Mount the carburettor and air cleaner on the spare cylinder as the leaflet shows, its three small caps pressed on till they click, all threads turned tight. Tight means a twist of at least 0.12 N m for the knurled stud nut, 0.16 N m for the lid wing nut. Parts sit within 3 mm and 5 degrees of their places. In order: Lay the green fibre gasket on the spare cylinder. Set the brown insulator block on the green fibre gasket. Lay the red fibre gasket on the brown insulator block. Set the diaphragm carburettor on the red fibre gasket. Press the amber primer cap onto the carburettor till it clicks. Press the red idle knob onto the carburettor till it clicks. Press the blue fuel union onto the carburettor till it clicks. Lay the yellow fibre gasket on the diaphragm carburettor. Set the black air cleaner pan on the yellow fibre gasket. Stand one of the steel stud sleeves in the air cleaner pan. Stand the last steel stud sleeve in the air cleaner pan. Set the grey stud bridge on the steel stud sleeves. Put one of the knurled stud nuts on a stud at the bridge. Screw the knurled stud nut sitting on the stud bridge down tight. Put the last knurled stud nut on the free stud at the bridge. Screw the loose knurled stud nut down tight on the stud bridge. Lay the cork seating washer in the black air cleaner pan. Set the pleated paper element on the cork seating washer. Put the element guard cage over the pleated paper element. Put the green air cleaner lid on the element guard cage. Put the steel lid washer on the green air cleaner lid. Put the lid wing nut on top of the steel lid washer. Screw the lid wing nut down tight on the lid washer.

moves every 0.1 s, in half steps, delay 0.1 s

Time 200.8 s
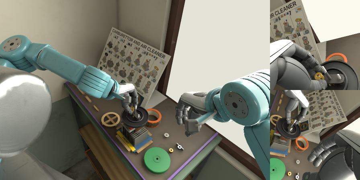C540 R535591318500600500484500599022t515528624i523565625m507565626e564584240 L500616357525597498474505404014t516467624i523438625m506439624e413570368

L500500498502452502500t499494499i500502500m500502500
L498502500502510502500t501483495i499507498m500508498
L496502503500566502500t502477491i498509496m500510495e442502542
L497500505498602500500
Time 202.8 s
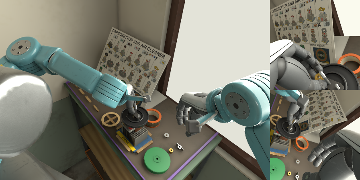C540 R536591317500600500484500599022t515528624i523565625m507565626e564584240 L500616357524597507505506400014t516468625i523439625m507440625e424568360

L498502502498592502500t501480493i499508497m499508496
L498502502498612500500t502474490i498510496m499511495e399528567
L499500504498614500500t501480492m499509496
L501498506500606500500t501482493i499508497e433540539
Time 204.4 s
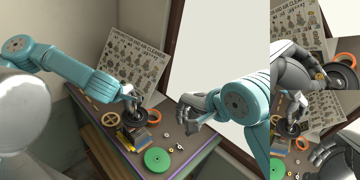C540 R535591318500600500484500599022t515528624i523565625m507565626e564584240 L500616357525597503495505400014t516466623i523438625m506438625e419568364

L498502500500516502500i500503501e485496508
L496502503498572502500t501489497i499503499m500503498
L498500502498604500500t502476492i498508497m499509495e409520565
L499500504500614500500t503473489i498511495m499511494
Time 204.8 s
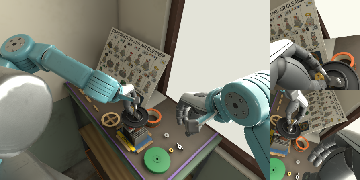C540 R535591318500600500484500599022t515528624i523565625m507565626e564584240 L500616357524597497471505404009t516465623i524441625m507441624e417568364

L501498504500610500500t502480491i498509496m499509495e420538547
L503498506500598498500t501481492i498510496m499510495
L505498505500590498500t501484494m500509497
L505498505500564498500t500492498i500505499m500504499
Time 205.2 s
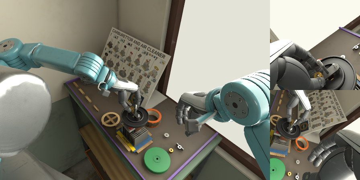C540 R535591318500600500484500599022t515528624i523565625m507565626e564584240 L499616357515597482413505452006t516462623i523441624m506442624e401576374

Lt500499500i501500500m501499500e497514505
L500498498498480498500t500500499i500498500m500498500
L497500496498440500500t500500499i500497500m500497500e505470491
L497500494500416500500m500498500
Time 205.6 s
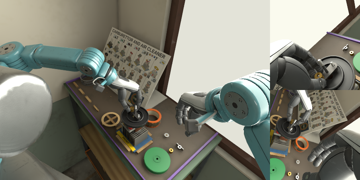C540 R535591318500600500484500599022t515528624i523565625m507565626e564584240 L499616357515597480410505458010t516465623i524440625m506440624e400579376

L499500494500400500500
L501500494500390500500
L501500496502384502500i500501500e597456434
L502500498502386502500t499504502i500500501m500498501
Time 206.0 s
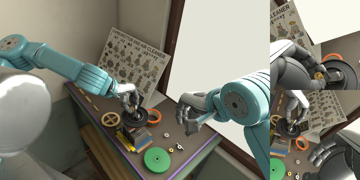C540 R535591318500600500484500599022t515528624i523565625m507565626e564584240 L500616356525597494463504407012t516465623i524438625m506439624e410570369

L502500498502426502500t500500501i499500500m500501500
L500502498502480502500t501486496i499506498m500506498
L496500503500540500500t503472488i498514495m499514494e462498526
L497500505500588500500t503470486i498514494m499514493
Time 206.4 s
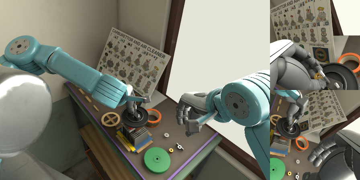C540 R535591318500600500484500599022t515528624i523565625m507565626e564584240 L500616356524597505499505400009t516464623i523440624m506440624e423567360

L497500507500610500500t503474488i498513495m499513494e405526566
L499500506500614500500t502476490i498511496m500512495
L501500506500606500500t501478491i498510497m500511496e426538542
L503500506500596500500t500480492i498509497m500509496
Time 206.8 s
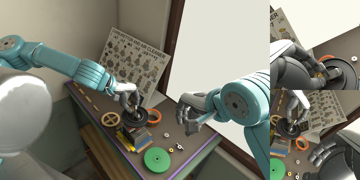C540 R535591318500600500484500599022t515528624i523565625m507565626e564584240 L500616357520597486429505429006t517463623i523441624m506441624e405572372

L505500505500582498500t500486494i499507497m500507497
L505500503500550498500t500495498i500503499m500502499
L502500502500510498500t500501500i500499500m500499500
L500500498500464500500m500498500
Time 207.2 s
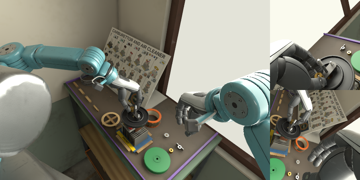C540 R535591318500600500484500599022t515528624i523565625m507565626e564584240 L500616357512597479405505469008t518464623i524441624m505442624e400580376

L497500496498428500500t499501500i500498500m500497500
L497500494500410500500
L499500494500396500500i500499500m500498500
L499500494500386500500m500499500
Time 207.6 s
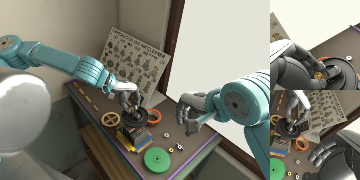C540 R535591318500600500484500599022t515528624i523565625m507565626e564584240 L499616357521597488434505425012t517466624i523439625m505439624e403572373

L501500496500382500500m500501500
L502500498502400500500t498500501i500502501m501502502
L502500498502446502500t499502501i500503501
L500500500500504502500t499498500i500499500m501499500e500496498
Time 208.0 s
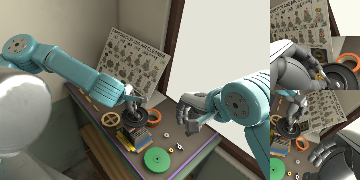C540 R536591317500600500484500599022t515528624i523565625m507565626e564584240 L500616357525597506503505400013t515467624i523439625m506440625e422566361

L498502502500562502500t501486495i499505498m500504497e443500539
L496502503500600500500t502480492i499507496m499507495
L497500505498614500500t502481492
L499500506500612500500t501481492i499508496m500508496e415538552
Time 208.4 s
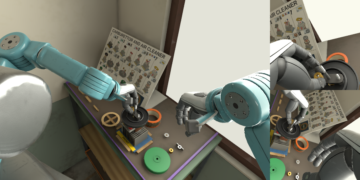C540 R535591318500600500484500599022t515528624i523565625m507565626e564584240 L500616356524597494456505410008t517463623i523441624m506440624e413568366

L501498506500602498500t501479491i498509496m500509496
L505498507500592498500t500477490i498511496m500510496
L505496505500570498500t500477489e488538514
L505496503499536496500t499476489i498512496m500510496
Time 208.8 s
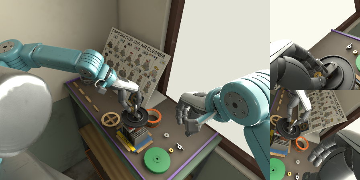C540 R535591318500600500484500599022t515528624i523565625m507565626e564584240 L499616357513597480408505462006t518462623i523441624m506442623e400577375

Lt499477490i498511496m500509496
Lt498478491i498510497
Lt498480492i498509497m500507497
Lt498489496i499505498m500504498
L502498500500498500500t500499500i500501500m500501500
